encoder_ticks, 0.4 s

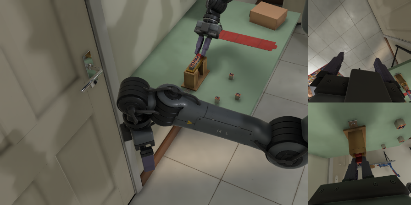R joints -15 93 -74 89 40 35 60, 211 -530 908, 53 53 -66, -71 71 0, 17. L joints 37 -15 -25 73 10 -112 20, 563 -14 1054, 0 0 -100, 0 -100 0, 94. Torso joints 557. Base. Camera 616 544 1806, -12 -69 -72, -96 26 -9
1873,3104,1209,3057,2503,2445,2735,17,2466,1877,1766,2875,2157,773,2271,94,557,0,0,2048

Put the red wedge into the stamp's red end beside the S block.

1873,3104,1209,3057,2504,2445,2735,29,2466,1877,1766,2875,2157,773,2271,94,557,0,0,2048
